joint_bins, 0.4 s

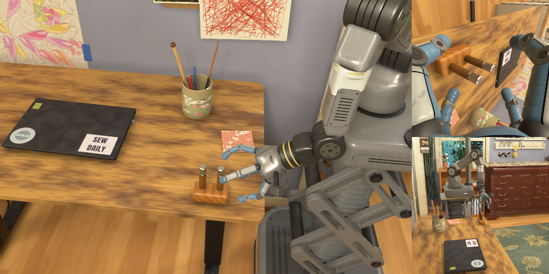R joints -55 48 130 56 -52 43, 357 225 137, 80 1 -60, 43 -70 56, 89, tips 0 -52 123, 51 0 123, 0 51 123, -52 0 123. Torso joints 254. Camera 379 858 832, 6 -74 -67, -99 -10 3

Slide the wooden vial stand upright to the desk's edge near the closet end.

113 116 116 161 141 99 181 128 128 128 128 128 128 128 128 128 128 128 128 128
